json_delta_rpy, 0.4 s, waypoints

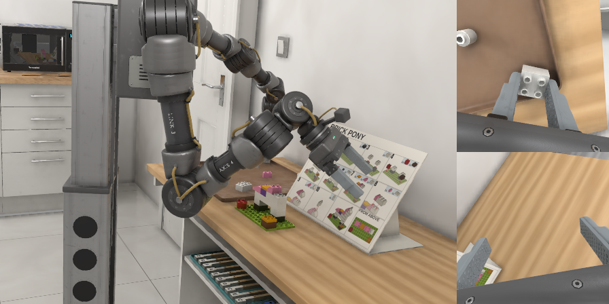R 502 -346 251, 75 -22 -63, -42 -89 -19, 110. L 464 688 33, -1 0 -100, 14 99 0, 30. Base. Camera 112 -1443 566, 9 97 -24, 99 -7 7

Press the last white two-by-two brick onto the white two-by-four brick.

{"right": {"position": {"x": 0.1, "y": 0.6, "z": 0.2}, "rotation": {"roll": 0.1, "pitch": 0.0, "yaw": 0.0}}, "left": {"position": {"x": -4.1, "y": -48.2, "z": 53.4}, "rotation": {"roll": -0.1, "pitch": -0.1, "yaw": 0.1}, "grip": 0.00}}
